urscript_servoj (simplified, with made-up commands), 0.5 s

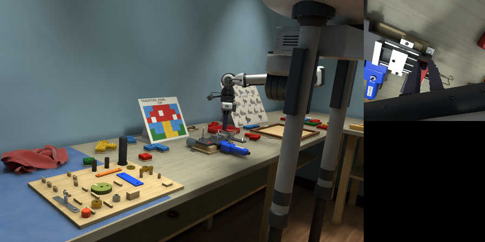R joints 85 95 -96 115 -88 83 -11, 633 -210 90, 0 -1 -100, 65 -76 0, 15. Torso joints 613. Base. Camera -254 925 397, 71 -68 -20, -68 -73 7
servoj([1.4864, 1.6552, -1.6784, 2.0098, -1.5443, 1.4405, -0.1888])
rq_move(219)
set_torso([0.613])
set_base([0.000, 0.000, 0.0000])

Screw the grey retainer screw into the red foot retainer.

servoj([1.4871, 1.6535, -1.6769, 2.0093, -1.5439, 1.4421, -1.3190])
set_base([0.000, 0.000, 0.0001])
